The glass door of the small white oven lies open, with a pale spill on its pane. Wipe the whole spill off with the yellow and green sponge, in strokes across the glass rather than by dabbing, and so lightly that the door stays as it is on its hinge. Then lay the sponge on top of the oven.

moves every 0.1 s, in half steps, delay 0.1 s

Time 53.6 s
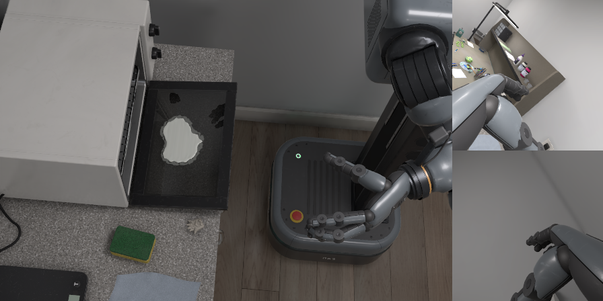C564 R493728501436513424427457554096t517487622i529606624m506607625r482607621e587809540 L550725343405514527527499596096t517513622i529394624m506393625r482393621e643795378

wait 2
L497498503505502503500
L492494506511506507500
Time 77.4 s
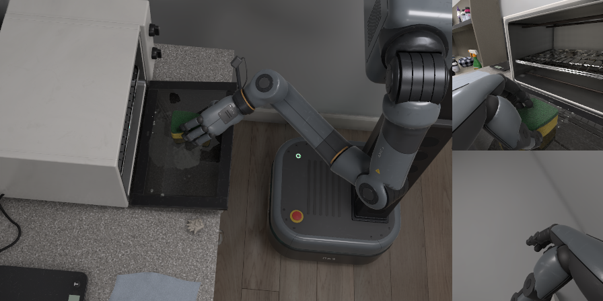C564 R493728501436513424427457554096t517487622i529606624m506607625r482607621e587809540 L494839437442579519557522579044t517483624i526425625m506421625r485428621e600811384

L501502527i500501499
L501502525
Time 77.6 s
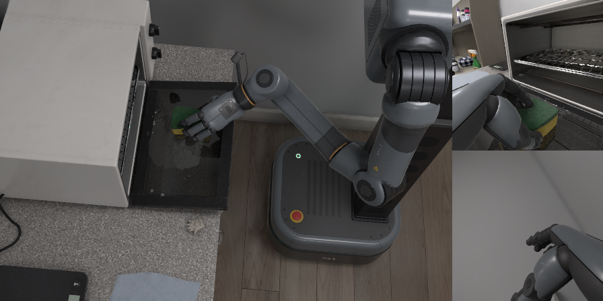C564 R493728501436513424427457554096t517487622i529606624m506607625r482607621e587809540 L494838440442579519557522579044t517484624i526425625m506421625r485428621e600812387

L502502515
hold
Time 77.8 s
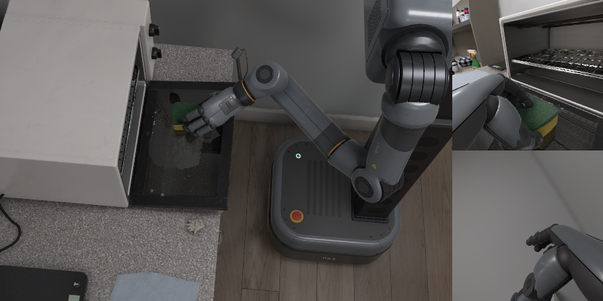C564 R493728501436513424427457554096t517487622i529606624m506607625r482607621e587809540 L495838443442579519557522579044t517484624i526425625m506421625r485428621e599813389

Lt500494499i500502500
Lt500493499m500505499
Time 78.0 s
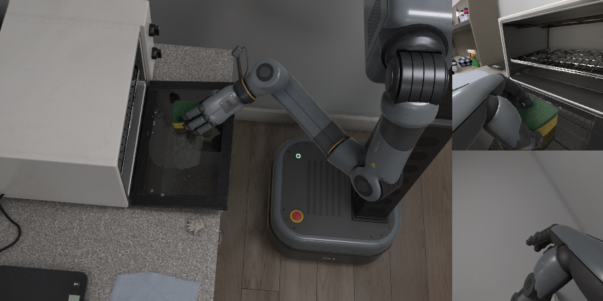C564 R493728501436513424427457554096t517487622i529606624m506607625r482607621e587809540 L495838443442579519557522579044t517484624i526425624m506421625r485428621e599813389

Lt500492499
hold
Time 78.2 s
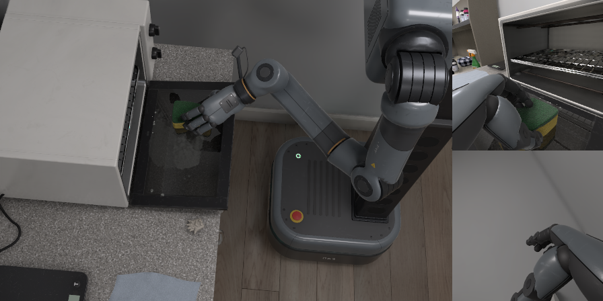C564 R493728501436513424427457554096t517487622i529606624m506607625r482607621e587809540 L495838443442579520557522579043t517483624i526425625m506421625r485428621e599813389

Lt500494499
hold
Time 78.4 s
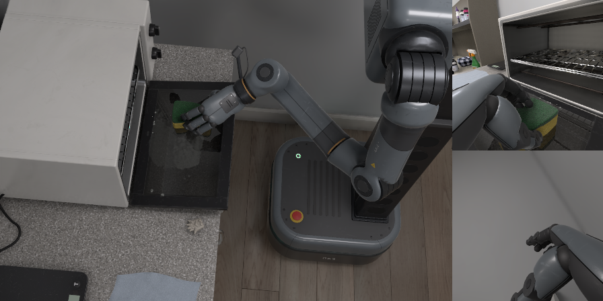C564 R493728501436513424427457554096t517487622i529606624m506607625r482607621e587809540 L495838443442579520557522579043t517483624i526425625m506421625r485428621e599813389

L498496501t499496500i500501500
L490480506500498500500
